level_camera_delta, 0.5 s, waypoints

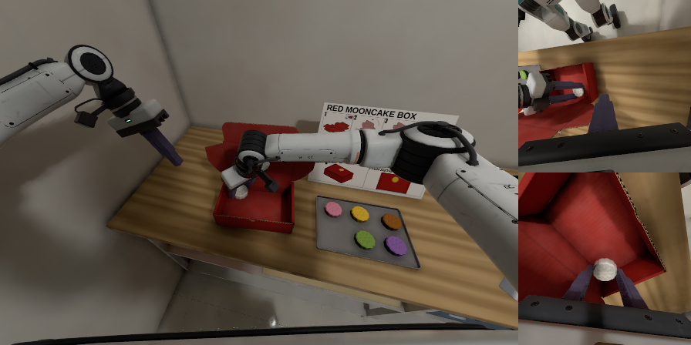R -66 485 357, -21 94 27, -79 0 -61, 55. L -242 355 366, 34 94 -4, -93 34 12, 0. Base. Head -2 48. Camera 1356, 0 74 67, 100 0 0

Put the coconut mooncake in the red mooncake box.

R498542504501500501496 L500500500500500500501 B500500500
